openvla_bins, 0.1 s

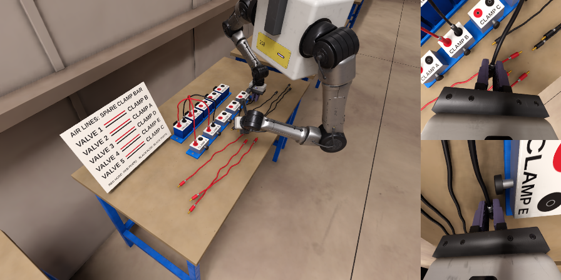R 282 -264 1479, -4 73 68, -86 -37 36, 12. L 140 -71 1148, -23 5 97, 97 4 23, 12. Base. Camera 885, 1 -70 -71

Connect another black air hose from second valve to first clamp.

128 127 126 128 128 128 0 127 128 128 130 135 121 0 128 128 128
